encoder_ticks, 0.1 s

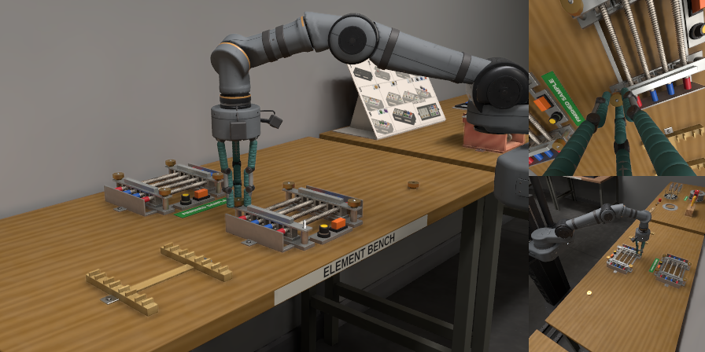R joints -27 -8 64 43 -25 86 -100, 617 355 56, -1 0 -100, -94 -33 1, 26. Torso joints 740. Base. Camera -287 1232 487, 66 -70 -29, -73 -68 -1
1745,1962,2782,2540,1764,3030,908,26,740,0,0,2048

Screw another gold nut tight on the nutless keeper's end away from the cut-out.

1672,2056,2783,2538,1760,3032,1200,20,740,0,0,2048
